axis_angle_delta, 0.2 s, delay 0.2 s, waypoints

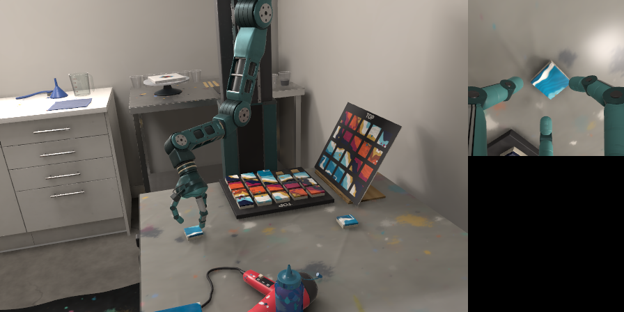R 356 -283 65, 0 0 -100, -91 -41 0, 71, tips 0 -44 153, 38 22 152, -39 22 153. Base. Camera 1455 -320 705, -92 15 -37, 18 98 -6

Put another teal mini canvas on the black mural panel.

position: -0.9 -0.5 -3.4; rotation: 0.06 -0.17 0.98 0.8; gripper: 7.2; thumb: 0.0 0.0 0.0; index: 0.0 0.0 0.0; middle: 0.0 0.0 0.0
base: 0.0 0.0 0.0
